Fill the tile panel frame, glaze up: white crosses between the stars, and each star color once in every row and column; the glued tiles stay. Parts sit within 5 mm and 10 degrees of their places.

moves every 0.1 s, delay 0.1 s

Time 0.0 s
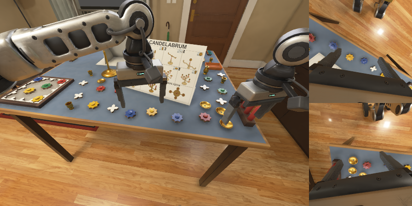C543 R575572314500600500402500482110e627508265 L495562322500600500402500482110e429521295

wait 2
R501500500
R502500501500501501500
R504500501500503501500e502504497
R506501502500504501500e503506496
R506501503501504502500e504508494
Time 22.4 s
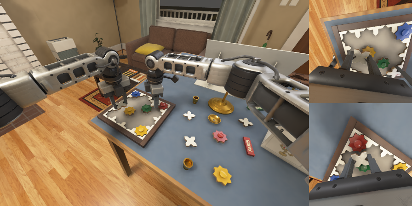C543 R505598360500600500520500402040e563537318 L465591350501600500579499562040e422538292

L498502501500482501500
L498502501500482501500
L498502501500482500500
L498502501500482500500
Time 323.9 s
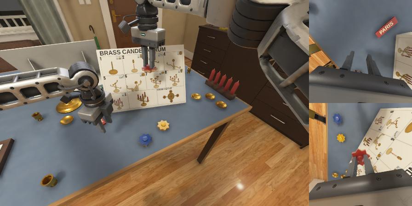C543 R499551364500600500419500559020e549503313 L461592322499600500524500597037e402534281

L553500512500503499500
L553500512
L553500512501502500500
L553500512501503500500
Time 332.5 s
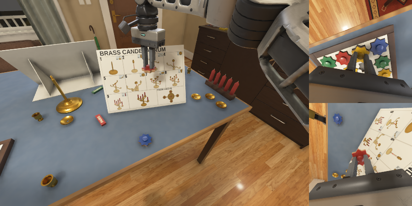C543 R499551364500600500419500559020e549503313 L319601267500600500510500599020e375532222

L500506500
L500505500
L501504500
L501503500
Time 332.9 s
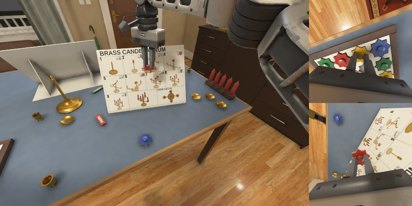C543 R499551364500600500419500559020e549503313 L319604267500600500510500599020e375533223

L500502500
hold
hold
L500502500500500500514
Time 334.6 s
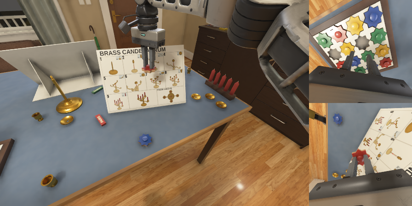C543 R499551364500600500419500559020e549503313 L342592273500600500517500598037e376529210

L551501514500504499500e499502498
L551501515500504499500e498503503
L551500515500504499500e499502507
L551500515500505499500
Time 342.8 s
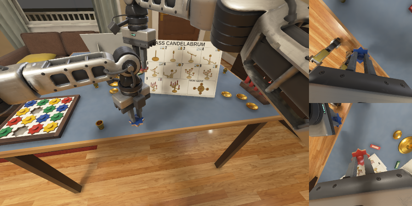C543 R491551364500600500418500557020e543505314 L487584324501600500570500571020e424531298

R501500501 B460497557
B467498547
B476499535
L501501501 B486500520
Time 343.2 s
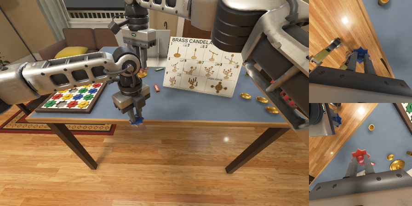C543 R491550364500600501418499557020e542505313 L487583325501600500570499571020e423531296

R501501502 B497500508
R502501502 B508500508
B519500517
B530501529
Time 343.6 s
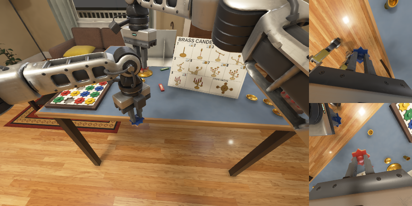C543 R491551364499600501418499557020e542505311 L487584325500600500570500571020e422531293

R498501500 B540502539
L499500501 B548502548
B555503555
B561503560
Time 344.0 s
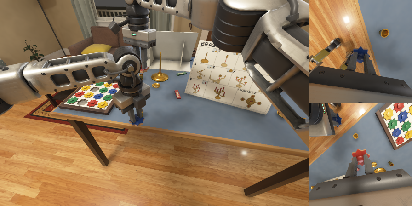C543 R491551364500600500418499557020e543505308 L487584325500600500570500571020e424531292

B564504563
R499500501 B564504564
B563504563
B561503559
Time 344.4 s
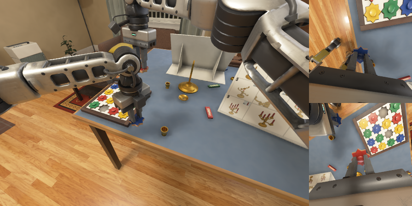C543 R491551364500600500418500557020e543505307 L487584324500600500570500571020e424531291

B556503554
B548502548
B539502540
B530501530
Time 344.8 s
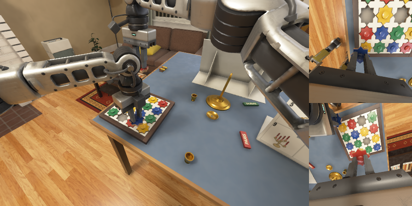C543 R491551364500600500418500557020e542505309 L487584324501600500570500571020e424531292

R501499499 B519500519
R502499499 B508500508
L502499499
hold
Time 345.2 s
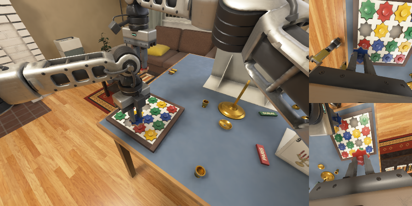C543 R491551364500600500418500557020e541505312 L487584324501600500570500571020e422531293

hold
hold
hold
hold
R500507500 L493501498
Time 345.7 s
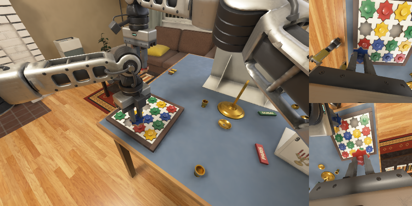C543 R491551364500600500418499557020e541505312 L487584325500600500570500571020e422531293

R500517499 L484502495
R501530499 L472504490
R502540499500501500500 L463505487
R501547498 L458506486500501500500
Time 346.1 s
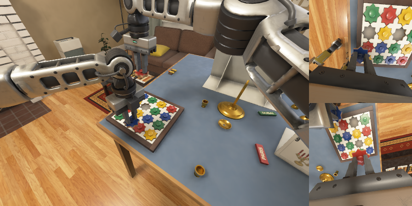C543 R491558364500600500418500557020e544507313 L481585322500600500570499571020e416532290

R501551498e507519506 L457506485
R502551498e504519505 L462506487
R502547499500501500500e503522504 L470505490
R501540499e500520503 L479503493499501501500
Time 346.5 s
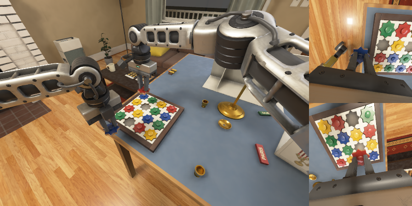C543 R492580363500600500418500558020e547516316 L463587316501600501571499571020e400533279

R500532499e498516502 L487501495
R500522500e498512501 L494500497
R501514500e499508501 L498500499
R500506500e500503500
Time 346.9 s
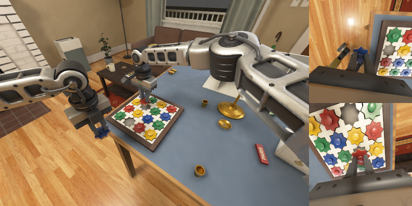C543 R492595362500600500419500558020e547524317 L456588314500600500571500570020e395533275

R500502500
hold
hold
R500502499
R501505499500501500500
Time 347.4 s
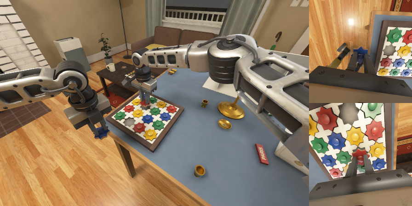C543 R492596362500600500419500558020e546525317 L456588314500600500571500570020e395533275

R501508499
R501509499
R500508500
R500508500
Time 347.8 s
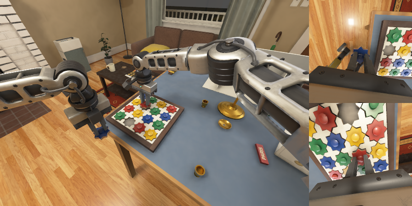C543 R493599362500600500419500559020e547526317 L456588314500600500571500570020e395533275

R499507500
R500506500
R500505500
R500504500
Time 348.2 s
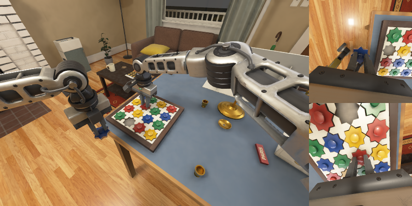C543 R493603362500600500419500559020e546528317 L456588314500600500571500570020e395533275

R500502500
hold
hold
R500501500500500500514
hold
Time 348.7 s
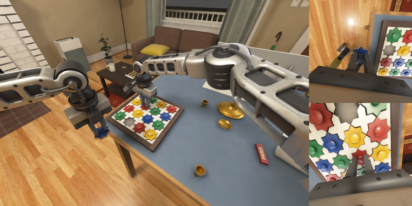C543 R493604362500600500419500559020e546529317 L456588314500600500571500570020e395533275

hold
hold
R500496500
R500489500
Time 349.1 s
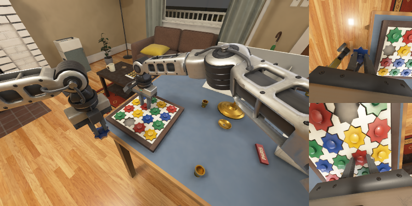C543 R493604362500600500419500559034e546529317 L456588314500600500571500570020e395533275

R503481496
R508474489e518476501
R515475480e529472500
R524484468e540476499
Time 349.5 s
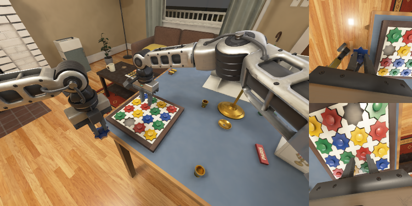C543 R495595359500600501419499559034e550523318 L456588314500600500571500570020e395533275

R529494461e545480496 L502500503
R531498459e543482493 L505499507
R530500460 L510500513
R529500462 L516500521
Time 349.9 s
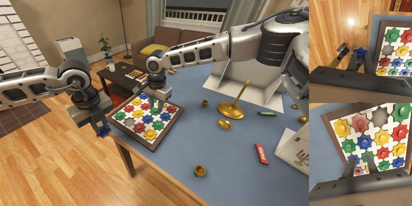C543 R508592342500600501419499559034e568513316 L458588316500600500571500570020e397533276

R525500466 L522500528
R521501472 L526501533
R516501479 L526503534
R510500486 L524506531
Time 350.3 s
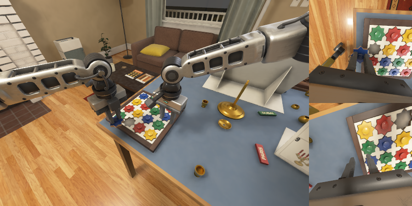C543 R518592328500600501419499559034e582510312 L468588329500600499571501570020e407534285

R505500492 L519510524
L512515515
L506516508
R500500500 L502512503
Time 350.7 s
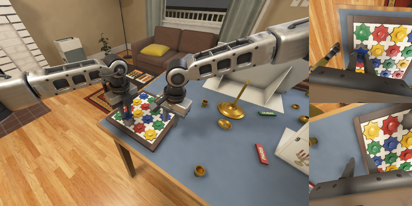C543 R520592325500600500419500559034e585510310 L475594338500600499571501570020e419536291

Re498498500 L500507500
L500503500
L500501500
hold
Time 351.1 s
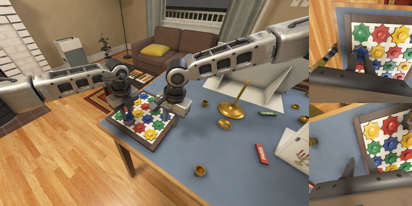C543 R520592325500600500419500559034e585509310 L475596338500600500571500570020e420537292

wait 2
L500503500
L500506500
L500508500
L500508501
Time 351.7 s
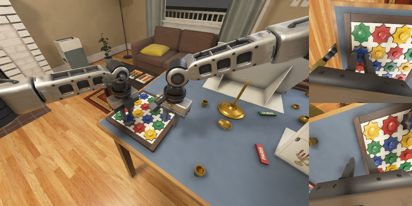C543 R520592325500600500419500559034e585509310 L475598338500600500571500570020e420538292

L500508501
L500507500
L500507499
L500506500
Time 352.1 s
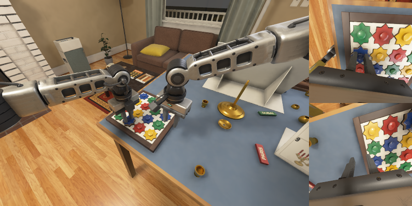C543 R520592325500600500419500559034e585509310 L475602338500600500571500570020e420540292

L500505500
L500504500
hold
hold
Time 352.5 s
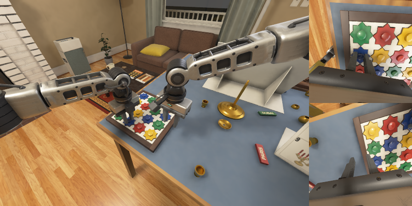C543 R520592326500600500419500559034e585509310 L475604338500600500571500570020e421541292

L500501500500500500514
hold
hold
hold
L500496500
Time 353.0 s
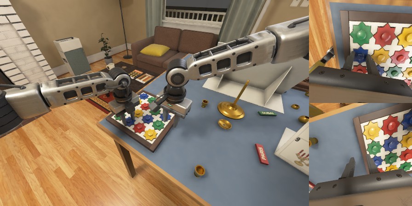C543 R520592325500600500419500559034e585509310 L475604338500600500571500570034e421541292

L500489500
L498479497
L497468492
L493462483
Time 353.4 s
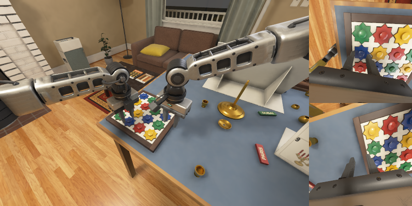C543 R520592325500600500419500559034e585509310 L474597337500600500571500570034e420539291

L488463472
L486466466
L486469464
L487474467
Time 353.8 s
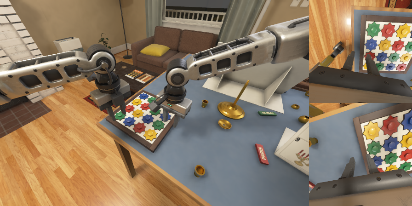C543 R520592326500600500419500559034e585509310 L470581325500600501571500570034e410531287

L489479473
L492484480
L495489486
L497494492
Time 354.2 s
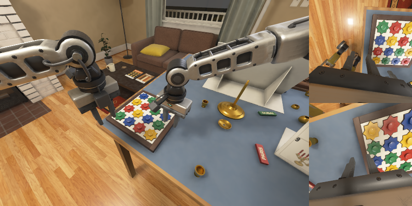C543 R520592326500600500419500559034e585509310 L465572314500600500571500570034e402527281

L498498497
hold
L500500500
hold
hold
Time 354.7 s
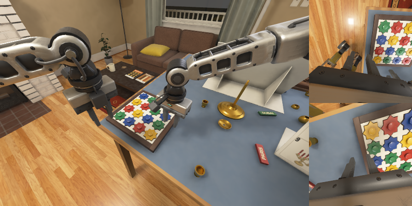C543 R520592326500600500419500559034e585509310 L465571313500600500571500570034e401526280

hold
hold
L501500500
hold
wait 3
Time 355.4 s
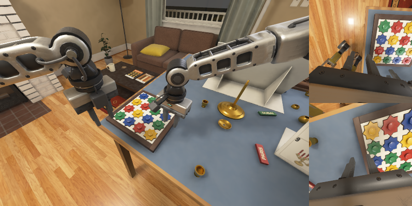C543 R520592325500600500419500559034e585509310 L465571313500600500571500570034e401526281

hold
hold
hold
hold
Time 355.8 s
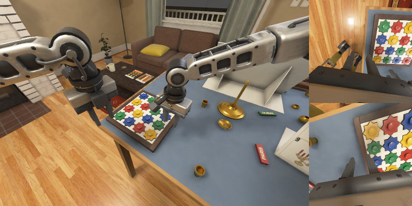C543 R520592325500600500419500559034e585509310 L465571313500600500571500570034e401526281

hold
hold
hold
hold
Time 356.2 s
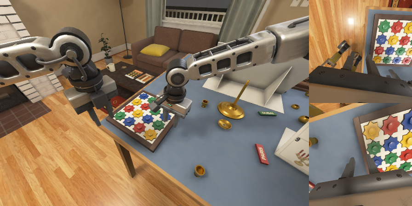C543 R520592325500600500419500559034e585509310 L465571313500600500571500570034e401526281

done
